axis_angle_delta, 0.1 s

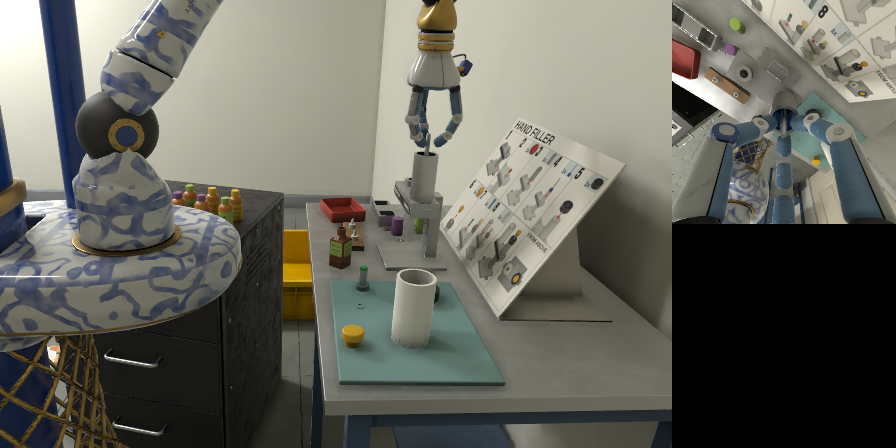R 558 122 1054, 4 4 -100, 11 -99 -3, 19, tips 0 -18 147, 16 9 147, -14 8 146. Base. Camera 296 -801 1234, 11 93 -35, 99 -9 5

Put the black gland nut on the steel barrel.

position: 0.0 0.0 0.0; rotation: -0.57 0.80 0.15 0.1; gripper: 2.1; thumb: 0.0 -0.1 0.0; index: 0.1 0.0 0.0; middle: -0.1 0.1 0.0
base: 0.0 0.0 0.0
